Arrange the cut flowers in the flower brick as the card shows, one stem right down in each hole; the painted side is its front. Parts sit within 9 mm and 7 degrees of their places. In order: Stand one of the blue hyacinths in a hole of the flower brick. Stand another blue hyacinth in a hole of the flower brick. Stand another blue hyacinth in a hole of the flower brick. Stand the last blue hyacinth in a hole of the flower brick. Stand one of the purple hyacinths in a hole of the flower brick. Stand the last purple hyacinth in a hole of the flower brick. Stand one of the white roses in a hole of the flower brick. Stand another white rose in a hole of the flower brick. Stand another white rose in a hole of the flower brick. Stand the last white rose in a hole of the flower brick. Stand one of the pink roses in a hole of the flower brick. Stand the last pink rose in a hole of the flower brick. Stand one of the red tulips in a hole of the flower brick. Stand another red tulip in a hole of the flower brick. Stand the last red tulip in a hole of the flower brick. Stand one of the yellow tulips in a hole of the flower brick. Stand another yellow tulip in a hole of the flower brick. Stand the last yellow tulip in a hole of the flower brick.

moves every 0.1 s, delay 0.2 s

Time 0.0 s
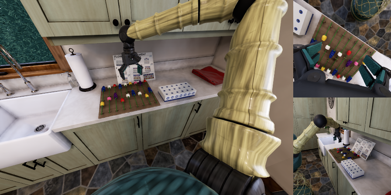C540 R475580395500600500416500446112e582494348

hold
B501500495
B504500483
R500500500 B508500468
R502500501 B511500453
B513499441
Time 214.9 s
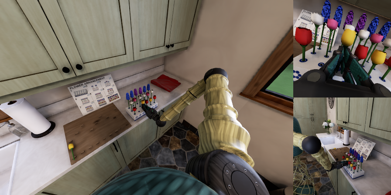C540 R492672413436500577577500564005e600574376

hold
R500500499
hold
R500500500500500500526
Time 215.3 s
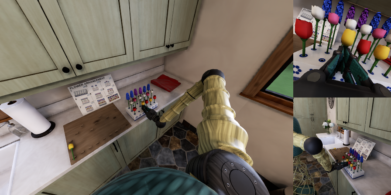C540 R492674413436500577577500564005e599576377

hold
hold
R499499499
R500499499
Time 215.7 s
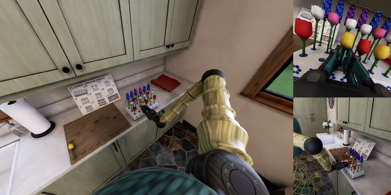C540 R492674413436500577577500564033e599576377

R504500494
R509500487
R512499473499500499500
R510499460498500498500
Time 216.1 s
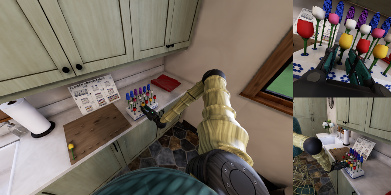C540 R494674410436500577577500564032e601576376

R499498453497500497500
R485498452495500496503e489500506
R472499456494500495500e471500514
R462500460493500494504
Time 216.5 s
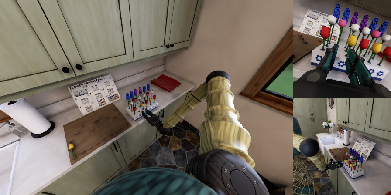C540 R494673392436507577577500564034e602576375

R456500464492499493500
R455500467492499493500
R455500469492500493500
R454501470491500492500e443497515
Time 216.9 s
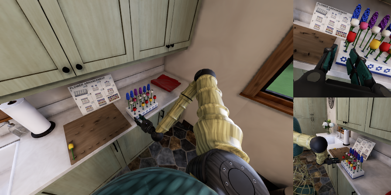C540 R477673376437522575577500564038e583577383

R454501472490500492500e442494512
R455501474489500492503e444492508
R456501475488500491500
R456500475488499490500
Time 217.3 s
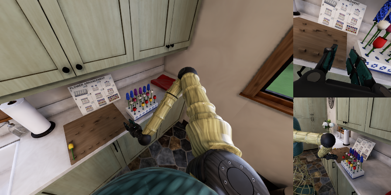C540 R457674363442540571577500564038e558576388

R456500476488499490500
R455501477488500490500
R455501477488500490500
R455501477487500489500
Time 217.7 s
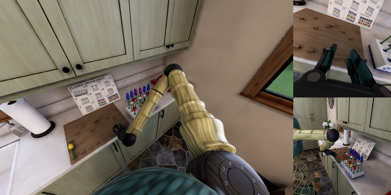C540 R438675353449560562577500564041e536571388

R456501477486500489500e453481491
R456501477486500489500e456484490
R456501478487500489500e457489488
R456501478487500490500e460491488
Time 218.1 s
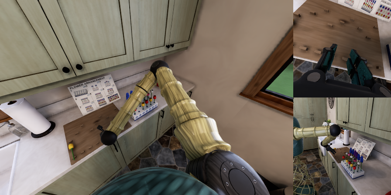C540 R418676343460578548577500564041e514565385

R456501478486500490500
R456501477486500489500
R456501477487499489500
R455501477487499490500
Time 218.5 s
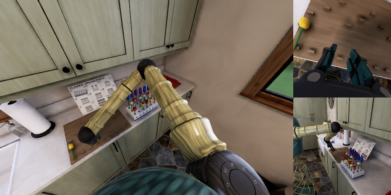C540 R399676333475592531577500563041e496562378

R456501477487500490500
R457500478487500490500e465522484
R460501479488500491500
R465501482489500492500
